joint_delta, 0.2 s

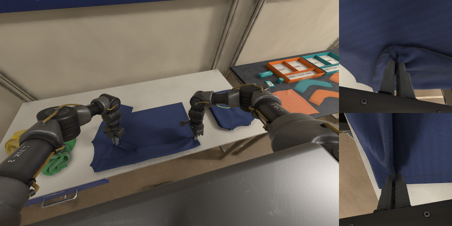R joints 61 31 -98 84 -75 -9 51, 405 -263 856, -29 0 -96, 96 1 -29, 3. L joints 67 8 -106 45 -83 0 98, 493 236 866, -33 20 -92, -53 -85 0, 5. Torso joints 915. Base. Head -14 54. Camera 121 -18 1601, 56 -14 -81, -25 -97 0

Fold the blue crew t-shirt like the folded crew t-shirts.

R515475475447491558478497 L491375303279496702411501 B500500500
